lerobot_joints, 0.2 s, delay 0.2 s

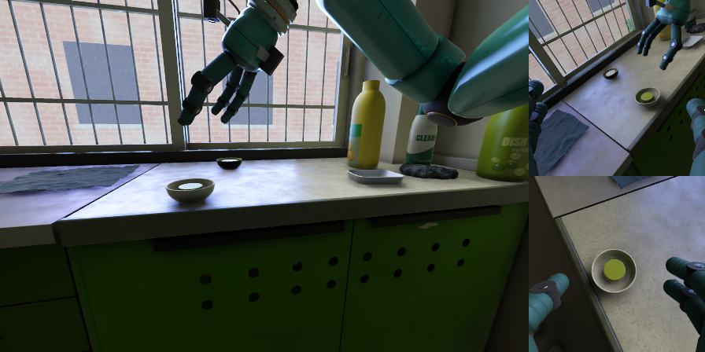R joints 75 69 -15 134 -106 87 -66, 499 -146 152, 52 39 -76, 70 -70 12, 89, tips 0 -54 146, 12 53 147, -12 52 147. L joints 43 55 21 141 -91 59 -114, 442 134 241, 50 -85 -18, -82 -40 -41, 126, tips 0 75 145, 12 -74 147, -12 -74 147. Torso joints 340. Camera 169 -49 127, 83 -51 -23, -52 -85 0
{"right_j1.pos": 74.7, "right_j2.pos": 68.7, "right_j3.pos": -15.2, "right_j4.pos": 133.9, "right_j5.pos": -106.1, "right_j6.pos": 86.6, "right_j7.pos": -65.5, "right_grip.pos": 71, "right_thumb_x.pos": 0.0, "right_thumb_y.pos": -54.1, "right_thumb_z.pos": 145.7, "right_index_x.pos": 11.5, "right_index_y.pos": 52.5, "right_index_z.pos": 146.7, "right_middle_x.pos": -11.5, "right_middle_y.pos": 52.2, "right_middle_z.pos": 147.0, "left_j1.pos": 43.4, "left_j2.pos": 54.9, "left_j3.pos": 20.9, "left_j4.pos": 141.1, "left_j5.pos": -90.8, "left_j6.pos": 59.4, "left_j7.pos": -114.4, "left_grip.pos": 100, "left_thumb_x.pos": 0.0, "left_thumb_y.pos": 75.1, "left_thumb_z.pos": 145.4, "left_index_x.pos": 11.5, "left_index_y.pos": -74.1, "left_index_z.pos": 146.5, "left_middle_x.pos": -11.5, "left_middle_y.pos": -74.1, "left_middle_z.pos": 146.5, "t1.pos": 340.0}

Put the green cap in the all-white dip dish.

{"done": true}
